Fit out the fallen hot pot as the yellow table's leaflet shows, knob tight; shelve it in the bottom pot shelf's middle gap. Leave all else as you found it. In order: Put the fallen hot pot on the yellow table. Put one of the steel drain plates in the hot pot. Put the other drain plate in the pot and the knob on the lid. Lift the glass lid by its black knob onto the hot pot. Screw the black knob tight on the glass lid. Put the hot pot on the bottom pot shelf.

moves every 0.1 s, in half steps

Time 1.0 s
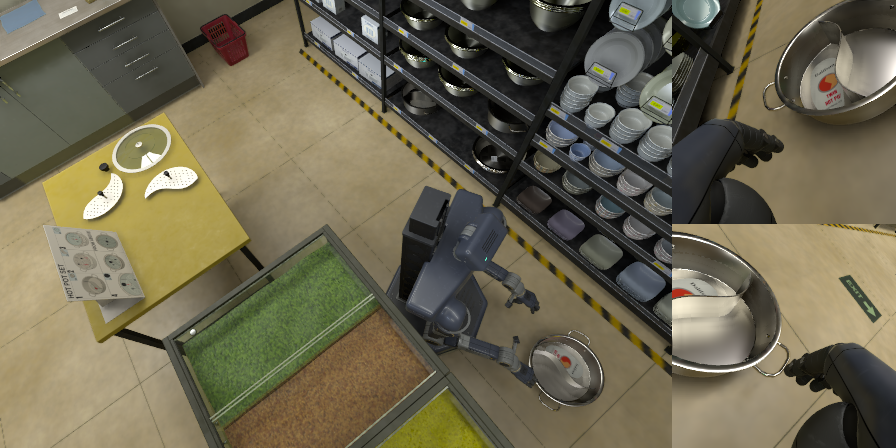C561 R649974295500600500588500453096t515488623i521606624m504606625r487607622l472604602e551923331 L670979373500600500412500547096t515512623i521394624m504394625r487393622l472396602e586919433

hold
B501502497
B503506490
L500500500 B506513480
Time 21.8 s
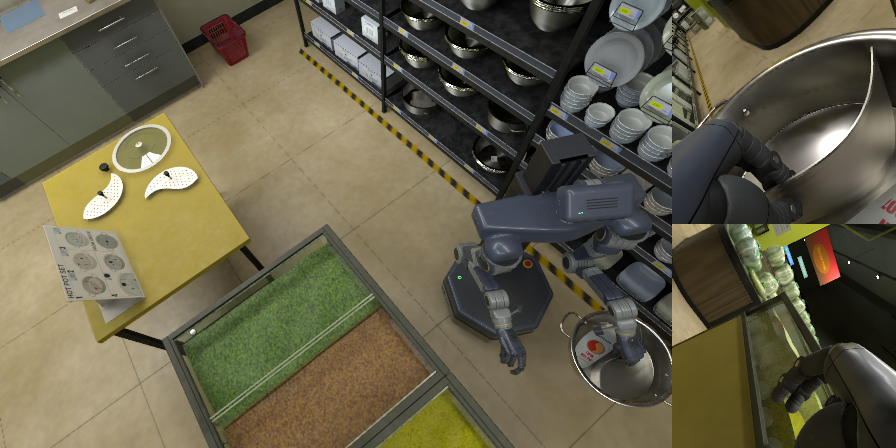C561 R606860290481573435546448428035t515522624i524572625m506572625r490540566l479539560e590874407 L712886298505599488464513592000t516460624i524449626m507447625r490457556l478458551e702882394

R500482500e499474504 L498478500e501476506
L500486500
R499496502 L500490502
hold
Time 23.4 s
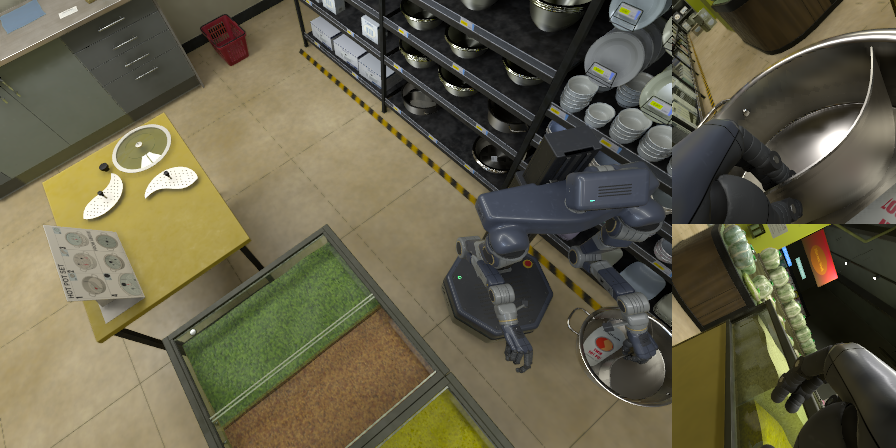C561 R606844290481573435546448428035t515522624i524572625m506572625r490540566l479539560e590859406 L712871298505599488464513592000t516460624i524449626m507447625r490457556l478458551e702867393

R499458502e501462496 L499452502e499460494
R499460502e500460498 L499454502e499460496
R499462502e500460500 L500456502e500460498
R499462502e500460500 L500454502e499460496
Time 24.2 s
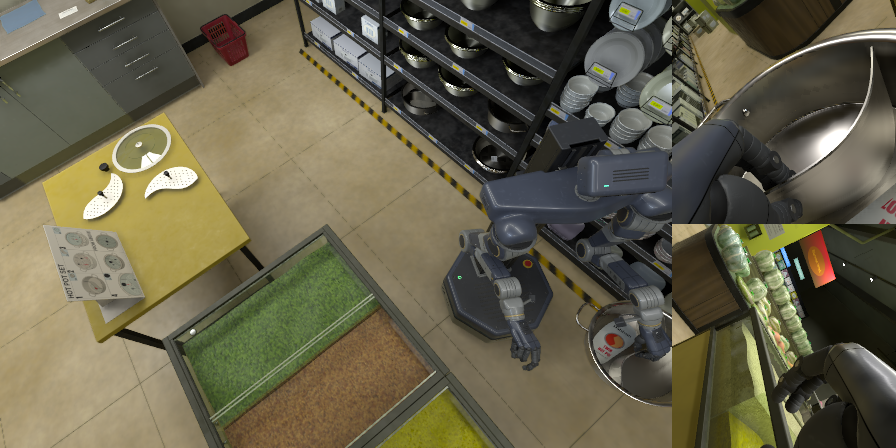C561 R606825290481573435546448428035t515522624i524572625m506572625r490540566l479539560e590842406 L712852298505599488464513592000t516460624i524449626m507447625r490457556l478458551e702850393

R499458502e500462498 L499454502e500460494
R500458502e499462496 L499452502e500460494
R500460502e500460498 L500454502e499460496
R499462502e500460500 L499456502e500460498
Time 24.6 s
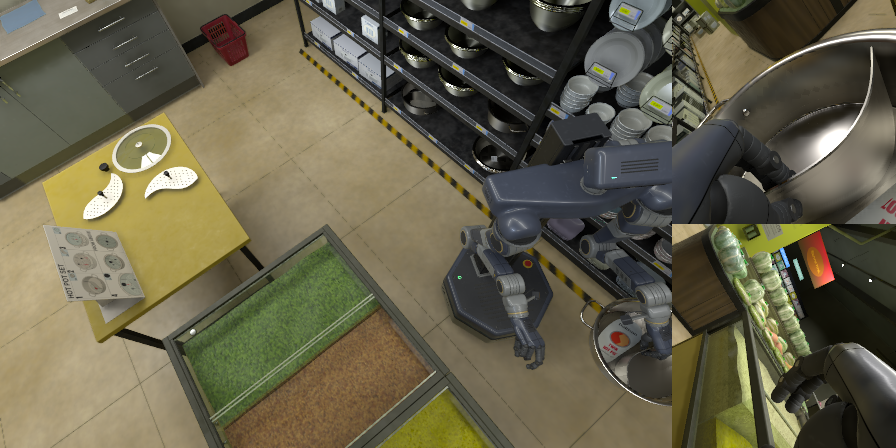C561 R606817290481573435546448428035t515522624i524572625m506572625r490540566l479539560e590833406 L712843298505599488464513592000t516460624i524449626m507447625r490457556l478458551e702841393

R499462502e500460500 L499456502e499460496
R499458502e501462498 L500452502e499460494
R499458502e501460498 L499452502e499460494
R499458502e501460498 L499452502e499460494
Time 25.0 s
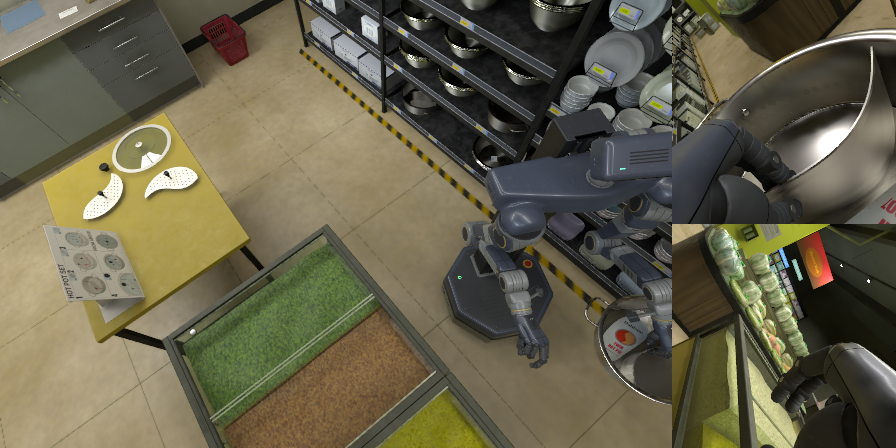C561 R605808290481573435546448428035t515522624i524572625m506572625r490540566l479539560e590824406 L712834298505599488464513592000t516460624i524449626m507447625r490457556l478458551e702832393

R499460502e500460500 L499454502e499460496
R500460502e500460500 L500454502e499460496
R500460502e500460500 L500454502e499460496
R499460504e500460500 L499454502e499460496
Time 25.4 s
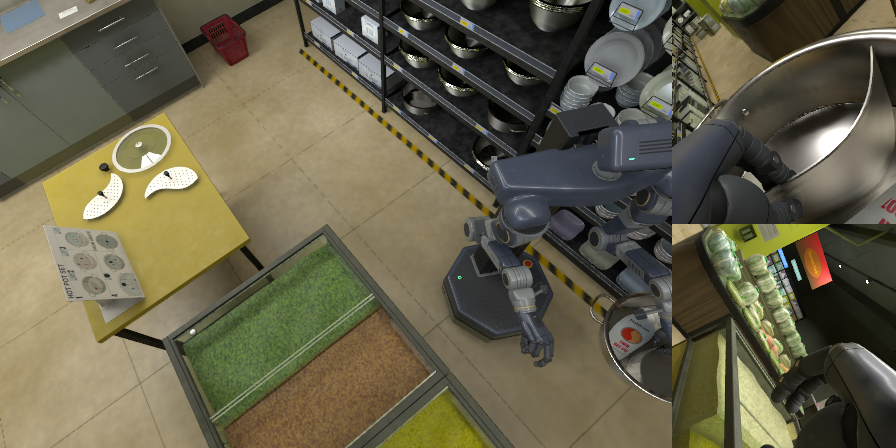C561 R606799290480573435546448428035t515522624i524572625m506572625r490540566l479539560e590815406 L712825298505599488464513592000t516460624i524449626m507447625r490457556l478458551e702823393

R499458504e500462498 L499454502e499460496
R499458502e501462496 L499454502e499460496
R500460502e500460498 L500454502e499460496
R499460502e500460498 L500452502e499460496
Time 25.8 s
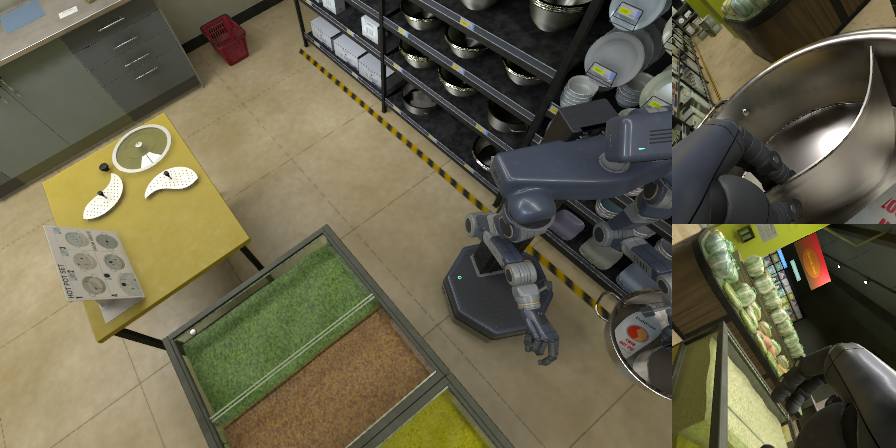C561 R606790290481573435546448428035t515522624i524572625m506572625r490540566l479539560e590807406 L712817298505599488464513592000t516460624i524449626m507447625r490457556l478458551e702815393

R499460502e500460498 L499454504e499460496
R499462502e500460500 L499456502e500460498
R499468504e500458506 L499462502e500460502
R501474504e498460509 L499468502e501464504
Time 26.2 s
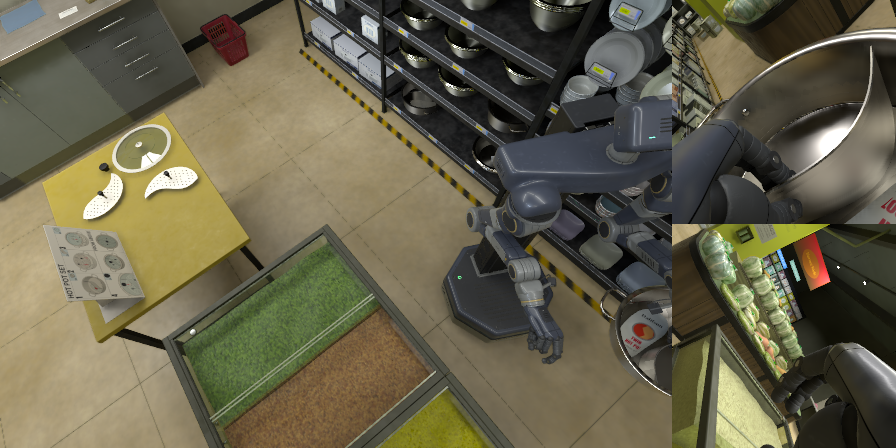C561 R605783290480574435546449428035t515522624i524572625m506572625r490540566l479539560e590797407 L712809298505599488464513592000t516460624i524449626m507447625r490457556l478458551e702806394

R500482502e499474502 L499478502e501476506
R499490502e500490498 L500486502
R499496502
L499490502
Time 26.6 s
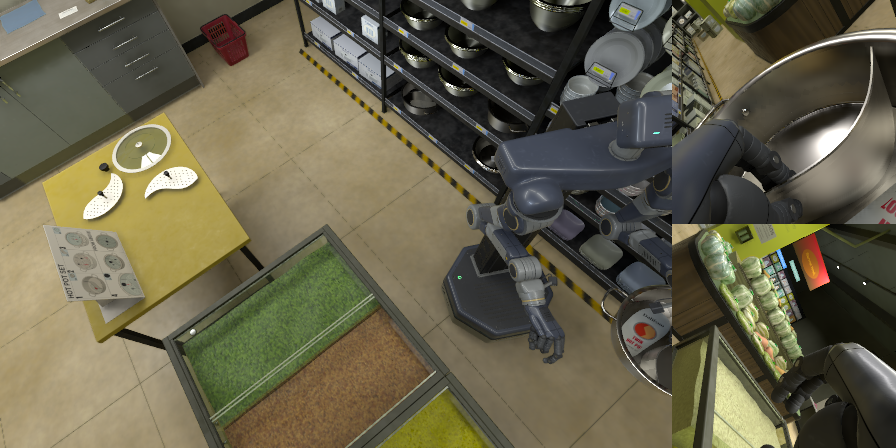C561 R605781290480573435546448428035t515522624i524572625m506572625r490540566l479539560e589794408 L712808298505599488464513592000t516460624i524449626m507447625r490457556l478458551e703803394

hold
hold
Lt509460476i493523488
B499499499
B498496498
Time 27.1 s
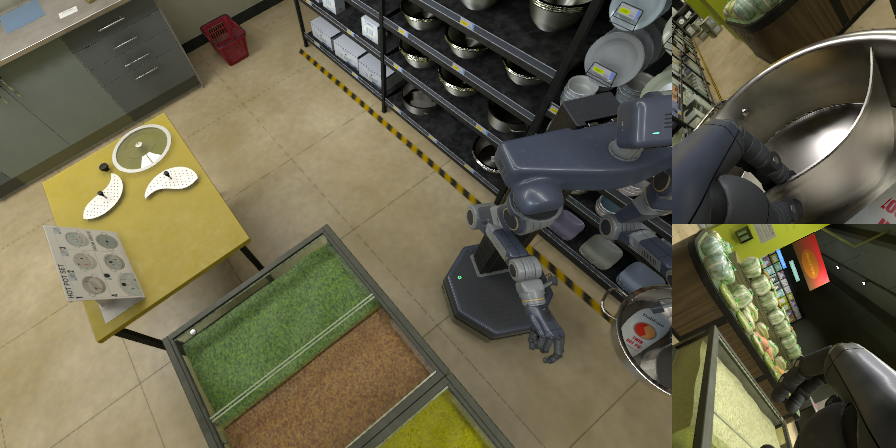C561 R605781290480573435546448428035t515522624i524572625m506572625r490540566l479539560e589794408 L711808298505599488464513592000t516460624i524449626m507448625r490457556l478458551e703803394

B496492496
B493488493
B491485490
B489481488
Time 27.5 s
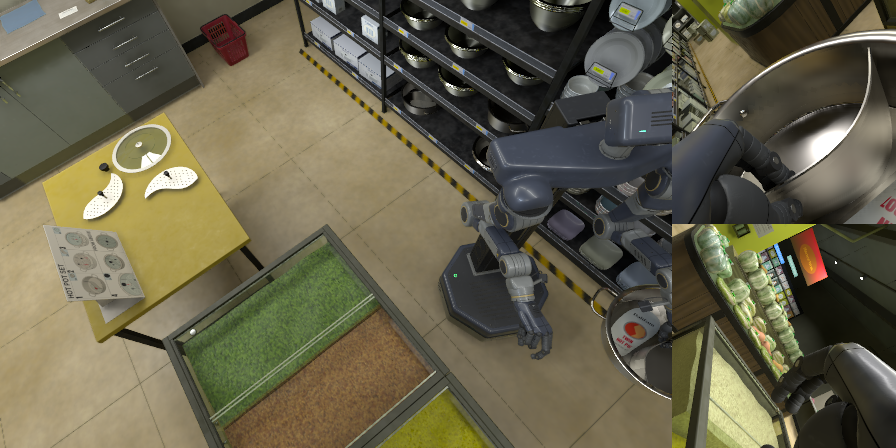C561 R597781293479573435544448427035t515522624i524572625m506572625r490540566l479539560e584794411 L703808299504599488466513593000t516460624i524449626m507448625r490457556l478458551e697803395

B487478486
B485474485
B483471483
L497492503 B481468480
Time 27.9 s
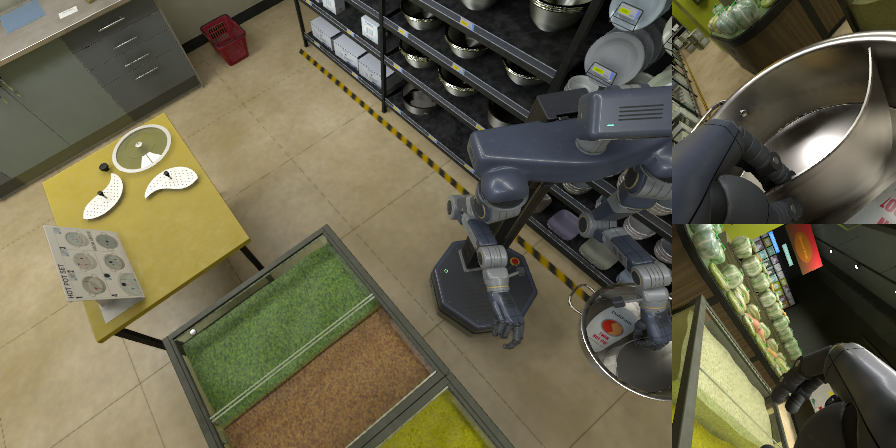C561 R578781301476573437541448425035t515522624i524572625m506572625r490540566l479539560e573794419 L685808301504599488471513595000t516460624i524449626m507448625r490457556l478458551e685803398

B479465478
B477462476
B476459475
B474457473
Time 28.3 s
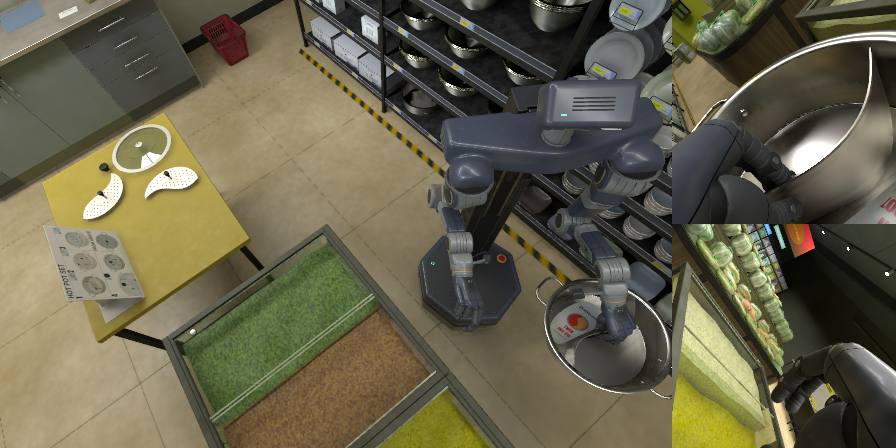C561 R552781314471573439535448422035t515522624i524572625m506572625r490540566l479539560e556794431 L659808307503599487478513597000t516460624i524449626m507448625r490457556l478458551e667803402

B472454471
B470451469
B469449468
B468447467
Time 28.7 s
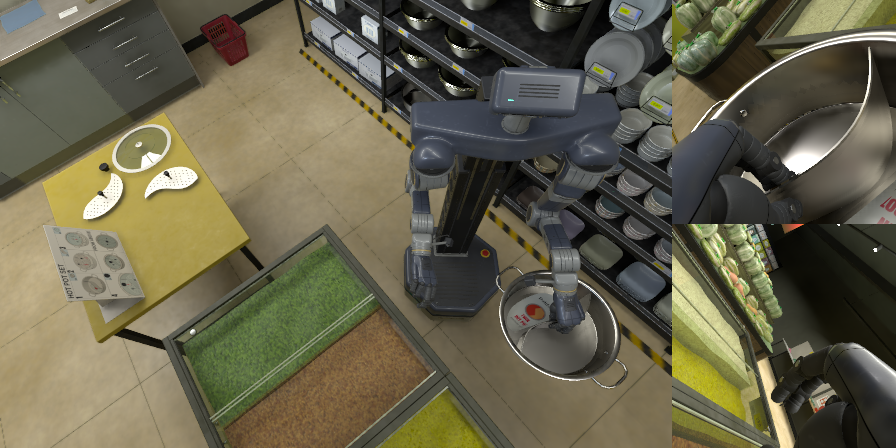C561 R521781334465573442527448419035t515522624i524572625m506572625r490540566l479539560e536794449 L626808316502599487487513598000t516460624i524449626m507448625r490457556l478458551e644803410

B467445466
B466444465
B464442464
B463440463
